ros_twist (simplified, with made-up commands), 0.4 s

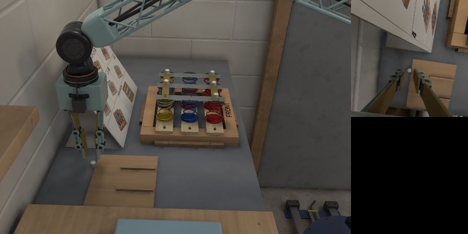R 1049 -207 914, 0 0 -100, -96 29 0, 30. Base. Camera 1049 647 1575, -24 -80 -55, -96 28 2

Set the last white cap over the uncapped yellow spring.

twist: {linear: {x: 0.001, y: 0.001, z: -0.007}, angular: {x: 0.00, y: 0.00, z: 0.00}}
gripper: {position: 0.030}
cmd_vel: {linear: {x: 0.000, y: 0.000}, angular: {z: 0.000}}
